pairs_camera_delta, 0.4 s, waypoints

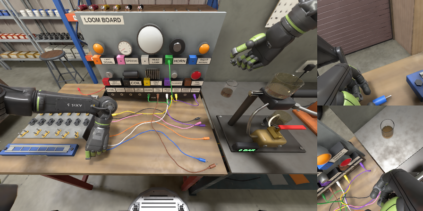R 236 -148 387, -81 33 48, 55 15 82, 11, tips 18 28 106, 17 65 108, 6 44 74, -10 40 66, -21 39 60. L -291 198 515, -38 66 65, -4 -71 70, 6, tips 17 -31 105, 19 -60 105, 6 -43 73, -10 -40 65, -21 -39 58. Base. Head 0 47. Camera 531, 0 -68 -73

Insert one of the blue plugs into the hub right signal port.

R: position x=+0 y=+0 z=+0 grip=+1 thumb thumb_x=+0 thumb_y=+0 thumb_z=+0 index index_x=+0 index_y=+0 index_z=+0 middle middle_x=+0 middle_y=+0 middle_z=+0 ring ring_x=+0 ring_y=+0 ring_z=+0 little little_x=+0 little_y=+0 little_z=+1 | L: position x=+3 y=+1 z=+3 rotation rx=+2.5 ry=-0.3 rz=+0.4 grip=+6 thumb thumb_x=+0 thumb_y=+3 thumb_z=+1 index index_x=-1 index_y=-6 index_z=+2 middle middle_x=+0 middle_y=+0 middle_z=+2 ring ring_x=+0 ring_y=+0 ring_z=+2 little little_x=+0 little_y=+0 little_z=+2 | head pan=+0.1 tilt=+0.0
